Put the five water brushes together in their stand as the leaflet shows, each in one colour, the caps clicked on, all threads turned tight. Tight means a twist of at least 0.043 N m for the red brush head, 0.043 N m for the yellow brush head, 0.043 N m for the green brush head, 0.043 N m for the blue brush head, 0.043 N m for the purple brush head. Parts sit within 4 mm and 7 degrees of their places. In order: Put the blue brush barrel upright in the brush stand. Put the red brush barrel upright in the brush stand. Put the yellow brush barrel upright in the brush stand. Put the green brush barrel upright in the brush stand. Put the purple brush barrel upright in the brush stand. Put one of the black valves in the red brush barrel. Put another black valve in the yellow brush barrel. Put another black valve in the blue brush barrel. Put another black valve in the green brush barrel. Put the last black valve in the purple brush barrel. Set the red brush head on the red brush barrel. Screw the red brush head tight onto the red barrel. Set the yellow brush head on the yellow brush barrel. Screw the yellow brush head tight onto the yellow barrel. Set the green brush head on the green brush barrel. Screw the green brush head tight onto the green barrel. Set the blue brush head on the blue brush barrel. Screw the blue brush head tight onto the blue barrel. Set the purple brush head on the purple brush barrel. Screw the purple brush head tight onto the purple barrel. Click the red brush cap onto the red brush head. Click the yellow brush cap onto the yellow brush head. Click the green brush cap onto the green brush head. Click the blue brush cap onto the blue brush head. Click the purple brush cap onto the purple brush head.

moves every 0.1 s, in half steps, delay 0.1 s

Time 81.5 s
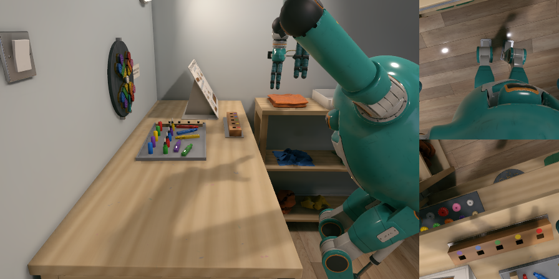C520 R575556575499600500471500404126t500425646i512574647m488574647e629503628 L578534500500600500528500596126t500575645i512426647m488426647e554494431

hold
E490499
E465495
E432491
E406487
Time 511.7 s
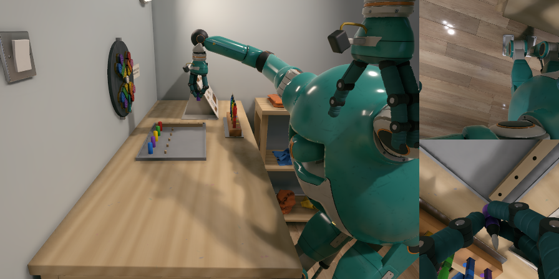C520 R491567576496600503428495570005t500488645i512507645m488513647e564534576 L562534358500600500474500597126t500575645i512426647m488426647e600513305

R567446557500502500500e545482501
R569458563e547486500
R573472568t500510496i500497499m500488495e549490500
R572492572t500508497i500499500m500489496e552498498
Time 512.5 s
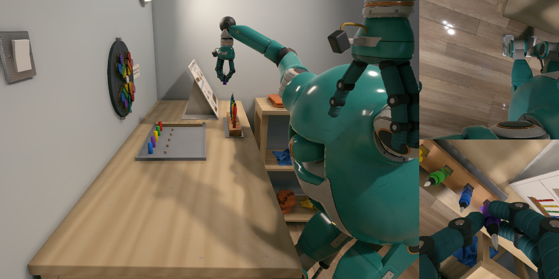C520 R522557604496600503429495570006t500487645i512507646m488513647e585532576 L562534358500600500474500597126t500575645i512426647m488426647e600513305

R531544534
R517540517
R507530508
R501516502
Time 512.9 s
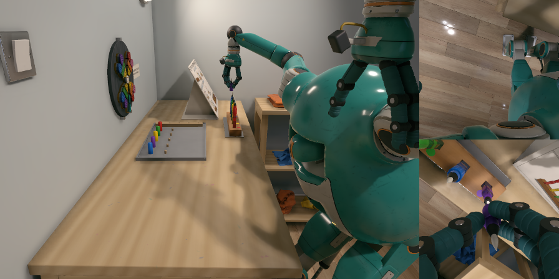C520 R529566611496600503429495570006t500487645i512507645m488513647e591536576 L562534358500600500474500597126t500575645i512426647m488426647e600513305

R500506500
hold
hold
hold
R503504501499502498500
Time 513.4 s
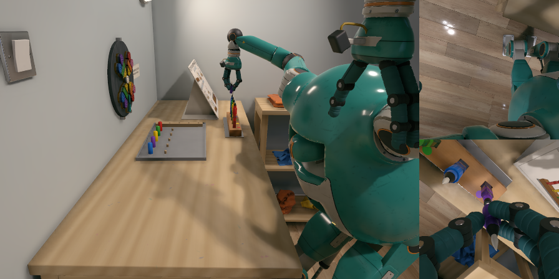C520 R529568612496600504429494570006t500487645i512507645m488513647e592537576 L562534358500600500474500597126t500575645i512426647m488426647e600513305

R503508501501502496500
R503510501501500496500
R503510501
R503510501
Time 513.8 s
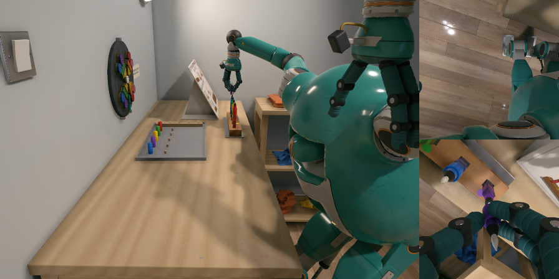C520 R530570612498600504429496571006t500487645i512507645m488513647e591537576 L562534358500600500474500597126t500575645i512426647m488426647e600513305

R500512500
R500512500
R500512500
R500510500
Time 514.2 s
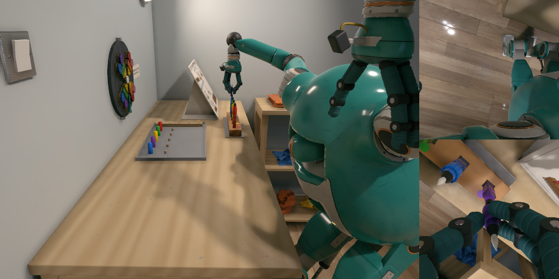C520 R530572612498600504429496571006t500487645i512507645m488513647e592538576 L562534358500600500475500597126t500575645i512426647m488426647e600513305

R500510500i500499500
R500512500
R500512500
R500498500t500509496m500488495
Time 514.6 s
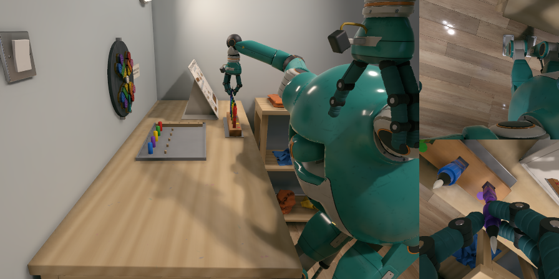C520 R530574612498600504429496571006t500487645i512508646m488513647e593539576 L562534358500600500474500597126t500575645i512426647m488426647e600513305

Rt500510496i500498499m500487495
Ri500497499
hold
hold
